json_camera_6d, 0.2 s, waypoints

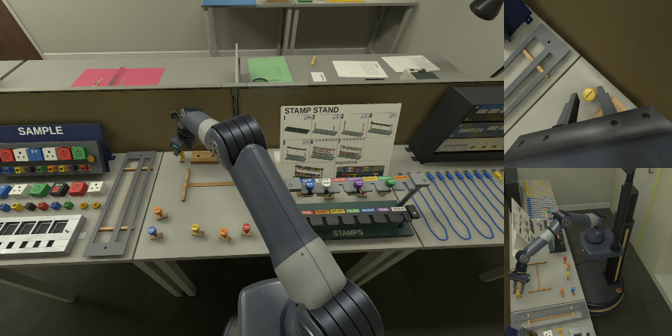R -291 -74 911, -44 39 81, 46 -68 57, 36. Head -3 50. Camera 717, 0 -64 -77
{"arm": {"position": [-0.291, -0.074, 0.911], "rotation": [-0.769, -0.628, -0.119, 0.464, -0.675, 0.573], "gripper": 0.036}, "head": [-0.051, 0.871]}

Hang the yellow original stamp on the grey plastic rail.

{"arm": {"position": [-0.291, -0.068, 0.918], "rotation": [-0.769, -0.628, -0.120, 0.463, -0.677, 0.572], "gripper": 0.036}, "head": [-0.054, 0.872]}
